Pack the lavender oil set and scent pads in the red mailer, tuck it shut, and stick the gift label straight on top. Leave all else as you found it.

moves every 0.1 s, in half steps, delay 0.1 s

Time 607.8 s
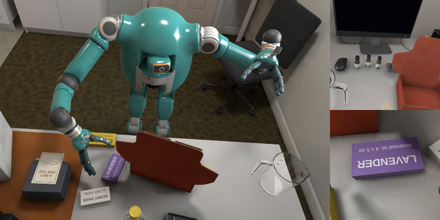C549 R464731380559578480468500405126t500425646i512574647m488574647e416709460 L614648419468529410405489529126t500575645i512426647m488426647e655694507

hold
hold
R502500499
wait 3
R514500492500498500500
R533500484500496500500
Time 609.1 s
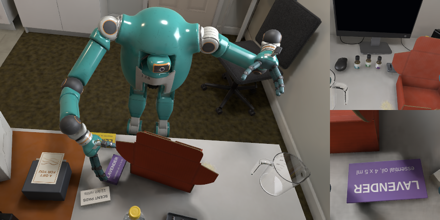C549 R477731375559579483473500404126t500425646i512574647m488574647e425707452 L614648419468529410405488529126t500575645i512426647m488426647e655694507

hold
hold
hold
R500514503
R501528504
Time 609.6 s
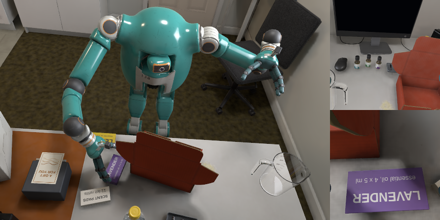C549 R479732374559579484474500404126t500425646i512574647m488574647e425707452 L614648419468529410405489529126t500575645i512426647m488426647e655694507

R502534506
R500530503
R500528500
R500526500t500504500i500496500m500496500
R500516500t500512500i500488500m500488500
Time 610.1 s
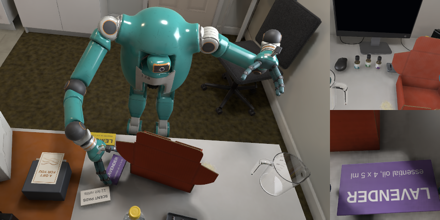C549 R479740375560579484474500404126t500426646i512573647m488573647e426711454 L614648419468529410405488529126t500575645i512426647m488426647e655694507

R500504497
R500500497t500505500i500502500m500501500
Rt500502502i500500501m500501501
Rt500505503i500496502m500496502
Rt500506503i500493502m500493502
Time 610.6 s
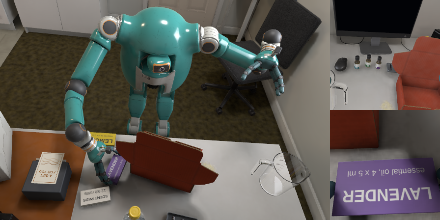C549 R479741374560579484474500404117t500433647i512568647m488568647e426711454 L614648419468529410405489529126t500575645i512426647m488426647e655694507

R498496501t500507501i500493501m500493501
R497482507t500508501
R496464515497502500500
R494454529497510500500t500509501i500494501m500494501
R493452539498518497500
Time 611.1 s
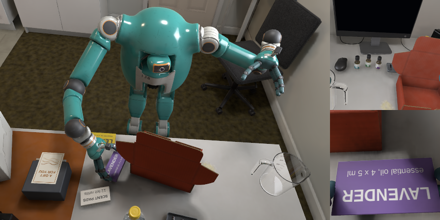C549 R478735378559579481470499404115t500434646i512566647m488566647e423711456 L614648419468529410405488530126t500575645i512426647m488426647e655694507

R498454546495526493500
R503458547495532493500
R514462544495534493500
R524464542494536492500
R535466536494536492500
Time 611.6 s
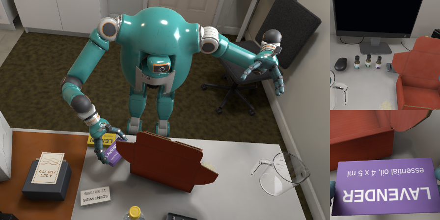C549 R480723389554574460444497417114t500435646i512566647m488566647e417718468 L614648419468529410405488530126t500575645i512426647m488426647e655694507

R542468532494534492500
R549474524495534493500
R553478516495536493500
R557482508495536493500
R560484502497534492500
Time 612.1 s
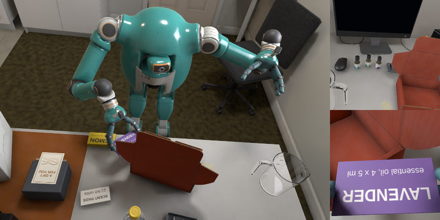C549 R493716394542568440419498441114t500435646i512566647m488566647e427724468 L614648419468529410405489529126t500575645i512426647m488426647e655694507

R560490492498534494500
R558494486500536497500
R558496478504536499500
R558498474507536500500
R554500472508536501500
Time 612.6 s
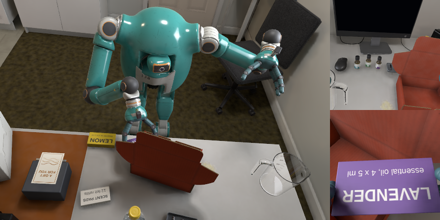C549 R508715390522569431404501471114t500435646i512566647m488566647e448724458 L614648419468529410405489529126t500575645i512426647m488426647e655694507

R552502470508536501500
R553502468508536501500
R551502469507536500500
R550502467507536500500
R549504465508534501500
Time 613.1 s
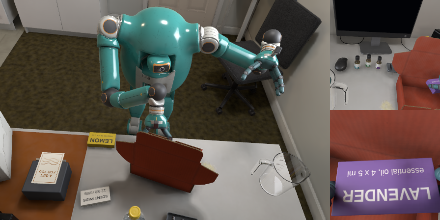C549 R522716381498575433400501505114t500435646i512566647m488566647e471716451 L614648419469529410405489529126t500575645i512426647m488426647e655694507

R547506467507534500500e573448478
R544506469507532500500
R533508477504524499500
R520506486503514500500
R507506493
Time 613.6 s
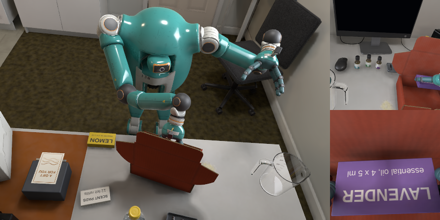C549 R531718374481578441404500529114t500435646i512566647m488566647e487704447 L614648419468529410405489529126t500575645i512426647m488426647e655694507

R503500498500502500500
hold
hold
R499520498500498500500
R498544494
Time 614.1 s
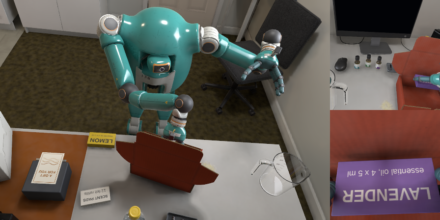C549 R532719374481578441405500530114t500435646i512566647m488566647e488704448 L614648419468529410405489529126t500575645i512426647m488426647e655694507

R497564492500498500500
R500570493
R499568496500498500500
R499554498
R500540500e490512507
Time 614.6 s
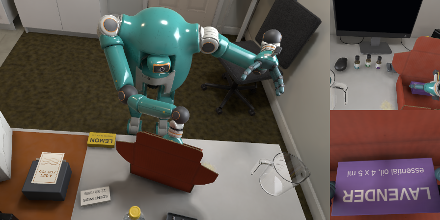C549 R531736372482578441404499529114t500435646i512566647m488566647e486711452 L614648419468529410405488529126t500575645i512426647m488426647e655694507

R500528500t500505501i500494501m500495501
Rt500502500i500498500m500498500
R500506500t500499500i500501500m500501500
Rt500498500i500503500m500503500
Rt500497500i500504500m500504500
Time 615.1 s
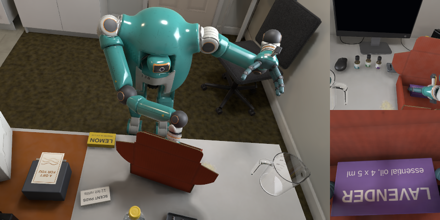C549 R531740372482578441404499529117t500433646i512567646m488568646e485712452 L614648419468529410405489529126t500575645i512426647m488426647e655694507

Rt500496500i500504500m500504500
Rt500494500i500504500m500504500
Rt500495500i500503500
hold
Rm500501500
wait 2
R500480503
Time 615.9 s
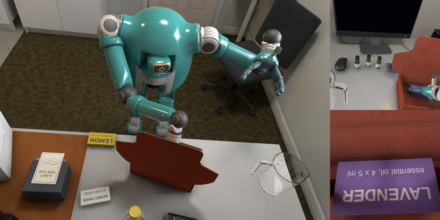C549 R531740372482578441404499529126t500425645i512574646m488574646e485712452 L614648419468529410405488529126t500575645i512426647m488426647e655694507

R498456504t500504500i500495500m500495500
R492430513t500503501i500497501m500497501
R482416523500498500500t500503500i500497500m500497500
R463416534496494501500t500502501i500498501m500498501e466504490
R443424538491488504500t500506501i500495501m500495501e444518493
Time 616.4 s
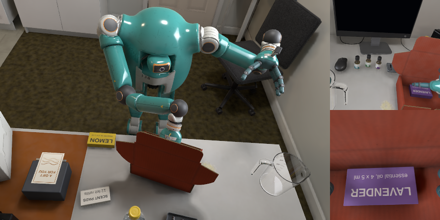C549 R527722377484578439404500526124t500429646i512570647m488570647e482711450 L614648419468529410405488530126t500575645i512426647m488426647e655694507

R425442536489482505500t500501500i500499500m500499500e424528500
R411460533486480505500t500503501i500497501m500497501e410534507
R399478527486480505500t500497499i500502499m500502499e398538518
R395494518489480505500t500498499e394538526
R392504510493482505500m500502499e395530532
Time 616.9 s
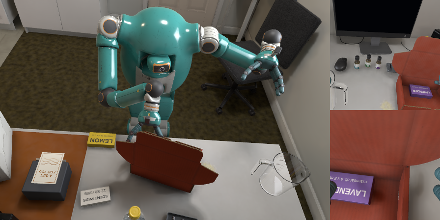C549 R503712385493569428400498508121t500430646i512568647m488569647e457720453 L614648419468529410405488530126t500575645i512426647m488426647e655694507

R393514504501484504500e405522535
R396524495511486502500e416512530
R399532485520488501500e430502522
R404536472524490503500e442490512
R414538458524490503500
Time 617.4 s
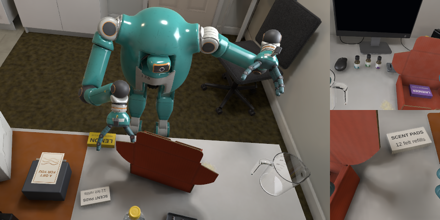C549 R476719382500576436400496495122t500430646i512569647m488569647e436722460 L614648420468529410405489530126t500575645i512426647m488426647e655694507

R429540437523490501500
R447538418523488501500
R465532405523488501500
R481526401523490501500e519426433
R494522409520492503500e529420433
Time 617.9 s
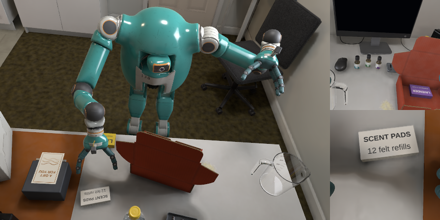C549 R463729361506589455401498483122t500430646i512569647m488570647e435709449 L614648419468529410405489529126t500575645i512426647m488426647e655694507

R500520420517492503500e542422441
R504518433513494501500
R505520452510494500500
R505516472507496503500
R504506488
